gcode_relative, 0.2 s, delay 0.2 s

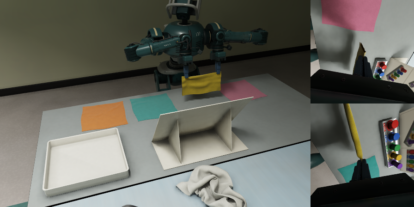R 384 -107 179, 23 0 -97, 97 -1 23, 2. L 386 93 180, 24 0 -97, 97 -2 24, 2. Base. Camera 1619 -577 807, -83 19 -53, 24 97 -2

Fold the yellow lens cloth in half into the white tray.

T1 G91 G1 X0.3 Y0.0 Z0.3 A0.0 B0.0 C0.0 S0.7
T2 G91 G1 X0.0 Y0.2 Z0.7 A-0.1 B-0.2 C0.0 S0.2
